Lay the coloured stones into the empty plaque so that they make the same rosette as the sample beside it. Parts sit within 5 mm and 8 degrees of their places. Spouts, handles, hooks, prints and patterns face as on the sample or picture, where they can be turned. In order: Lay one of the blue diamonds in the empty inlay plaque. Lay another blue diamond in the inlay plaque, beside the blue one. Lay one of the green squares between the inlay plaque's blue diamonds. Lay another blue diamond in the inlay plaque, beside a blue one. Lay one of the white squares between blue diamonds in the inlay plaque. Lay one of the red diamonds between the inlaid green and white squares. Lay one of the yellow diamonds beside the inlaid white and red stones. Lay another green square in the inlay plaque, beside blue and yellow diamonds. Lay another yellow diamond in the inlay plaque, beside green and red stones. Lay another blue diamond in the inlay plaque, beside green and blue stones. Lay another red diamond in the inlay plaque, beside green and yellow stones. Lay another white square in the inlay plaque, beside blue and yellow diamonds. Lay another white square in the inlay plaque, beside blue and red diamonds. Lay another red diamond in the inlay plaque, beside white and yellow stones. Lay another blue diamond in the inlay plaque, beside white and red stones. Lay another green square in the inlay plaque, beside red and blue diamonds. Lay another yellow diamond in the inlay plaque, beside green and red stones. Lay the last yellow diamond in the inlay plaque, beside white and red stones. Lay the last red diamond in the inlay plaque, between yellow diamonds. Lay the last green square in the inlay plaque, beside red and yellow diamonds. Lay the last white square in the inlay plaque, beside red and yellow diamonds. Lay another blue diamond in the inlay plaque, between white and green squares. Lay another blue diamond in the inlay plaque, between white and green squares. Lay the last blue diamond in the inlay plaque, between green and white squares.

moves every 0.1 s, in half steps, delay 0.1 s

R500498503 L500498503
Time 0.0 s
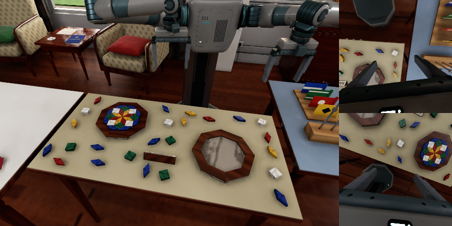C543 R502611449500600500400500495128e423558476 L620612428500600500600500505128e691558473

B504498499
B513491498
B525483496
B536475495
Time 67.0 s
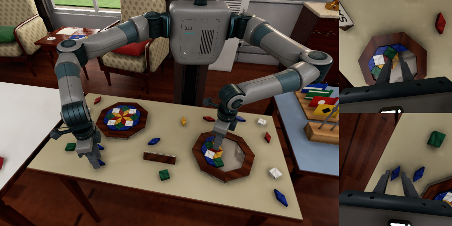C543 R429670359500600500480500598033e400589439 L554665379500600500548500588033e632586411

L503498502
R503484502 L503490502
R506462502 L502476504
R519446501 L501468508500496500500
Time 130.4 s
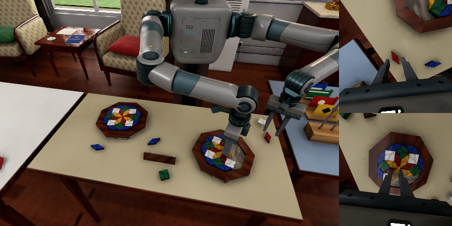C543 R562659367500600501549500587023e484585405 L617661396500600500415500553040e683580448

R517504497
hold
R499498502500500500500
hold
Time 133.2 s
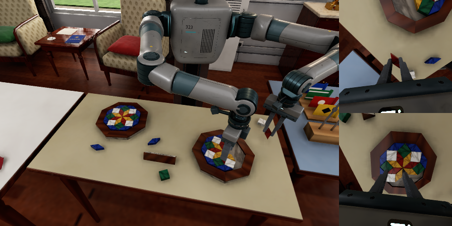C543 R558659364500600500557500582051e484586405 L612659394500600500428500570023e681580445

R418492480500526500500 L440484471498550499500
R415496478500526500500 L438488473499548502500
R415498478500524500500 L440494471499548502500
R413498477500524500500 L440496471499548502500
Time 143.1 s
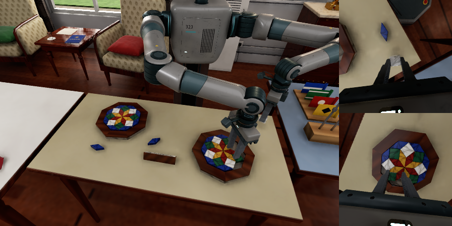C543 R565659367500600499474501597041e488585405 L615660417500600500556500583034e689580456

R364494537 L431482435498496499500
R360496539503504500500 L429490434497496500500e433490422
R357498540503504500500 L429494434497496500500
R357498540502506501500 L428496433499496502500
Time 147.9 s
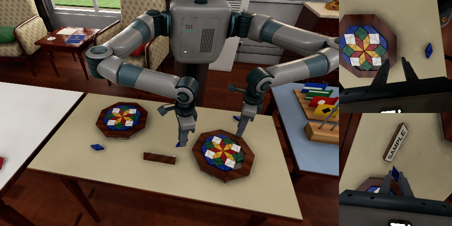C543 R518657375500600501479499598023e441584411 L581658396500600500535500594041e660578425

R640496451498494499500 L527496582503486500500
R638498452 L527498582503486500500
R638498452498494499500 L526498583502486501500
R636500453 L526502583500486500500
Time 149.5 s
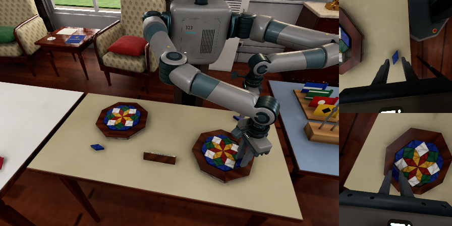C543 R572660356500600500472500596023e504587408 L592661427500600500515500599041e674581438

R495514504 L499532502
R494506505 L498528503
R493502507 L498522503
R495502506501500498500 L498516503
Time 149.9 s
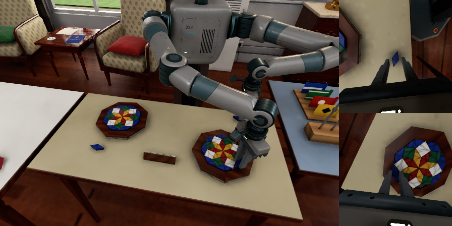C543 R572663356500600500472500596023e504589408 L592666427500600500515500599041e674583437

R496506505 L499512502
R498506503 L499510502
R498506503 L499506502
hold
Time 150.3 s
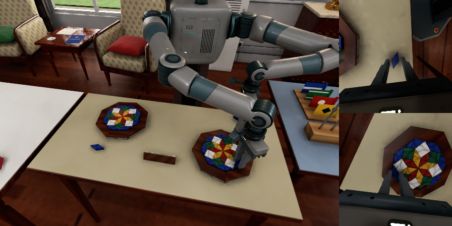C543 R572664357500600500472500596023e503589408 L592669427500600500515500599041e674585437

hold
hold
R499498502500500500510 L497498500500500500460
R499498502500500500507
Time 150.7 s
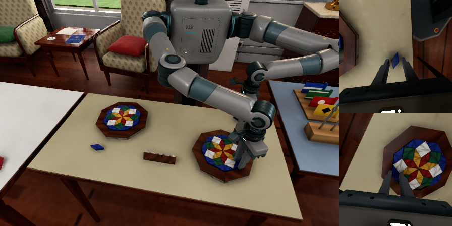C543 R572665357500600500472500596023e503590408 L592669427500600500515500599041e674585437

hold
L498498503
R498498503
hold
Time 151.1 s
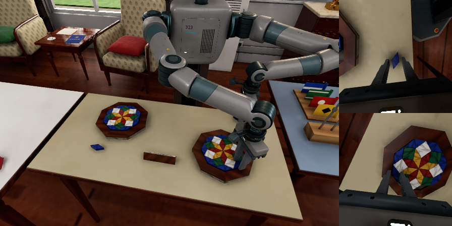C543 R572665357500600500472500596030e503590408 L592669427500600500515500599027e674585437

hold
hold
R496490502 L499486502
R493476503 L497464500500496500500
R482466504 L496448495500486500500
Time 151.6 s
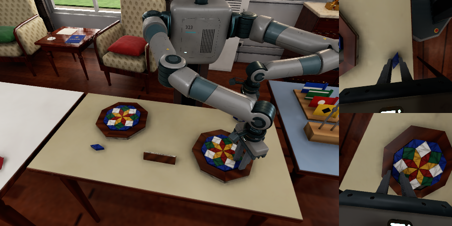C543 R572665357500600500472500596030e503590408 L592669427500600500515500599023e674585437

R464464509500502500500 L495444489500474500500
R436470513500502500510 L494450478500462500500
R408474515 L492462467500454500500
R384482520500502500500 L488470459500450500500e488480489
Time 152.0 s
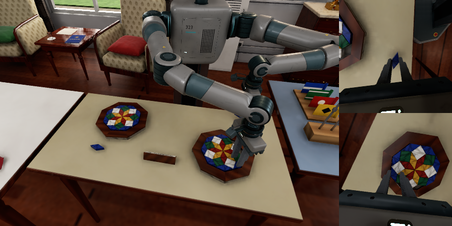C543 R566660358500600500473500596041e492586406 L591660425500600500500500600023e674580437

R368488522 L487478453500450500500
R359494524 L488482449498450499500
R356496524502502501500 L488490449498450499500
R354498525 L489494447498448499500
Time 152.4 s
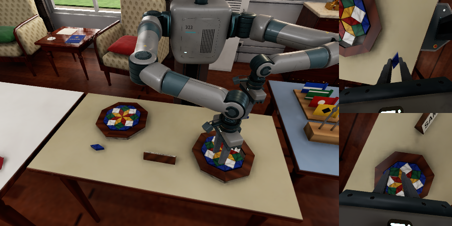C543 R548658360500600499473501596040e475585405 L590657418500600501476499597023e672578435

R354498525502502501500 L487498446500448500500
R354498525 L487498446500448500500
R354498525501502498500 L487498446500450500500
R354498525 L487498446498450499500
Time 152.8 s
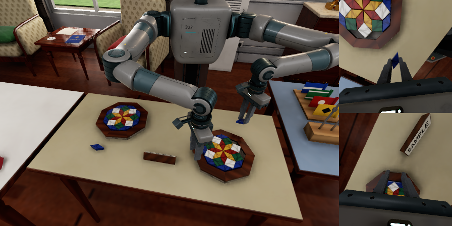C543 R525658363500600500474500597040e452584408 L588657409500600501449499586023e669579433

R354498525502504501500 L487498446498450499500e474496478
R354498525 L487498446498448499500
R354498525 L487498446497448500500
R354498525500502500500 L489498447497448500500
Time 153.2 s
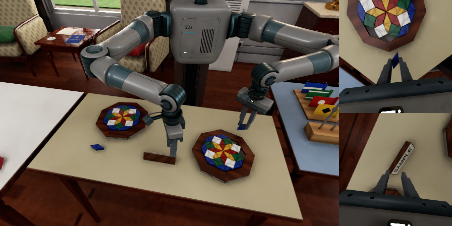C543 R499658367500600500476500597040e426584418 L586657399500600501424500566023e664578429

R355500523 L489498447500450500500
R356500524500502500500e402496570 L489498447500450500500
R356500524 L489498447500450500500
R356498524502502501500 L489498447498448499500
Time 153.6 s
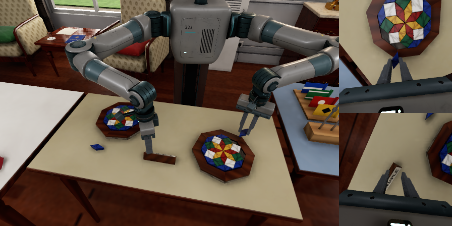C543 R478658370501600499477501597040e413585426 L584657391500600501411500545023e661579426

R356496524 L489496447498448499500e466496478
R355498526502502501500 L489498447498448499500
R356498524 L489498447497448500500
R356502524e440498573 L489502447499450502500
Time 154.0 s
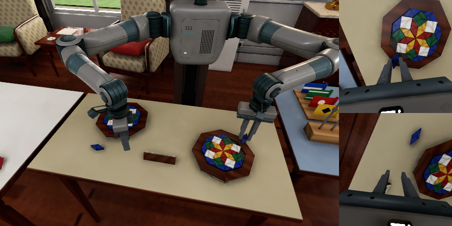C543 R452658374501600500478500597040e397584442 L582657381500600500401500514023e655579422

R360506522500502500500e447500570 L490506449499450502500
R373512522e457500560 L492510453500450500500
R393516518499504502500 L494516461498452499500
R422514515 L494514471498462499500
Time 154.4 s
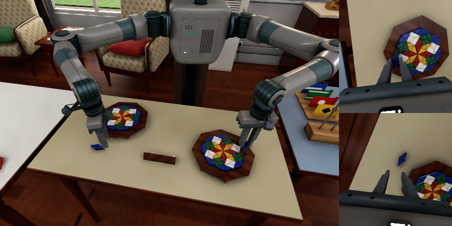C543 R432659377501600500478500598040e390584451 L581658374500600501401500489023e652579420

R454508509
hold
hold
L502500501500498500500
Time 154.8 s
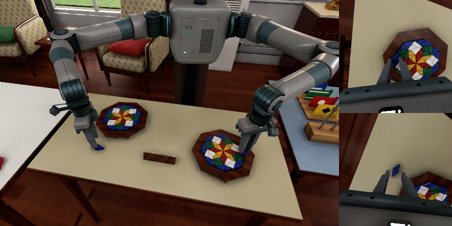C543 R422661378500600500480500598040e386585456 L580660370500600500404500473023e649580419

hold
hold
hold
hold
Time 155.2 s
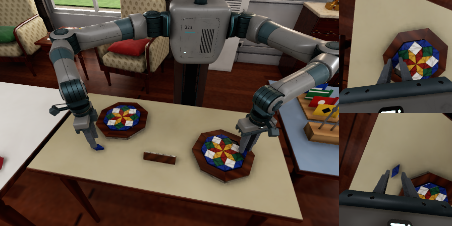C543 R422661378500600500480500598040e386585456 L580660370500600500404500472023e649580419

R503496502 L503498502
R504496501
hold
L503498502
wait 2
R502508504 L502508501
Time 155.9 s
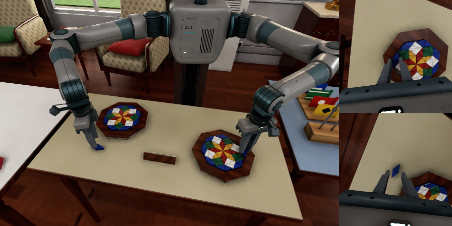C543 R422661378500600500480500598040e387585455 L580660370500600500404500472023e649580419

R502520504 L502518501
R502528504 L500520503
R503530502 L498514503
R502524501
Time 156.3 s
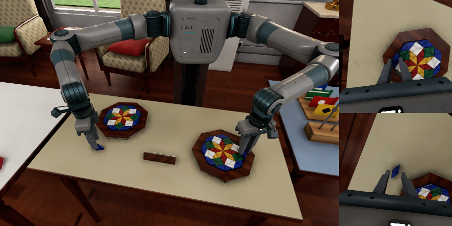C543 R422665378500600500480500598040e387586455 L580663370500600500404500472023e649581419

R502520501 L495500504
R502516501 L498502503
R503512502 L499506502
R502508501 L502508501
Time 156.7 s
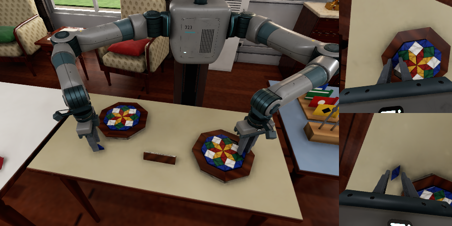C543 R422668378500600500480500598040e387587455 L579663370500600500404500472023e648582418

R502504501 L502506501
hold
hold
R500498503500498500460 L502500501499500502510
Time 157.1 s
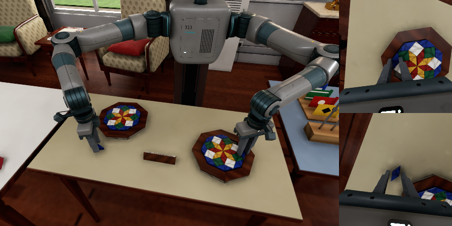C543 R422669378500600500480500598040e387588455 L579665370500600500404500472023e648583418

L502500501499500502507
hold
hold
R503494502 L502494504
